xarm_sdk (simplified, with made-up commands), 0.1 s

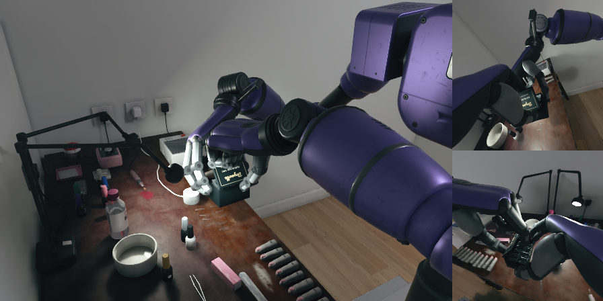R 580 -410 128, -3 64 -77, 100 5 0, 96, tips 27 21 218, 41 143 219, 10 143 219, -18 75 98, -39 73 89. L 567 -375 169, 2 -30 -95, -30 91 -29, 30, tips 27 -39 217, 28 -110 217, 11 -79 109, -17 -75 97, -39 -73 88. Camera 938 293 644, -41 -79 -46, -89 45 2
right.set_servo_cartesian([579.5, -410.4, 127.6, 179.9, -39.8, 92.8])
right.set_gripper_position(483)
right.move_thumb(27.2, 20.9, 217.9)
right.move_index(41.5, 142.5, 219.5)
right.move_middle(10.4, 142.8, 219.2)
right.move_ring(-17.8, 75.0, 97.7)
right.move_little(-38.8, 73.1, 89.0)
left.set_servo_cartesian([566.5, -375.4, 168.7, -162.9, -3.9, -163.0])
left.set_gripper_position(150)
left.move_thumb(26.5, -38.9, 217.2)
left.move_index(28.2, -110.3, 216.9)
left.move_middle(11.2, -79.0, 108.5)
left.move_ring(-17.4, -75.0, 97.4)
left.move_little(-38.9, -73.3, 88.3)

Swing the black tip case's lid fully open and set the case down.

right.set_servo_cartesian([579.2, -408.9, 125.6, 179.4, -39.1, 92.8])
right.set_gripper_position(408)
right.move_thumb(28.9, 59.1, 212.8)
right.move_index(39.5, 123.2, 217.7)
right.move_middle(10.8, 124.6, 215.4)
right.move_ring(-17.4, 75.0, 97.5)
right.move_little(-37.7, 72.5, 88.8)
left.set_servo_cartesian([566.1, -356.1, 181.7, -159.6, -5.3, -162.8])
left.set_gripper_position(158)
left.move_thumb(26.5, -35.9, 217.2)
left.move_index(29.2, -110.3, 215.8)
left.move_middle(11.2, -78.1, 109.0)
left.move_ring(-17.7, -74.1, 97.6)
left.move_little(-38.8, -73.3, 89.6)
